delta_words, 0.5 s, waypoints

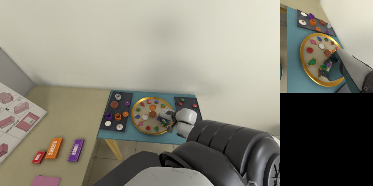R 148 720 356, 0 100 0, -66 0 75, 9, tips 15 30 124, 16 64 125, 7 45 62, -10 42 56, -22 42 51. Base. Head -36 50. Camera 1547, 0 77 64, 100 0 0

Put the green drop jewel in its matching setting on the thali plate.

R left 31 down 4 near 16 ccw 32 close 9t501512497i502487496m500500500r500500500l501500500 B500500500
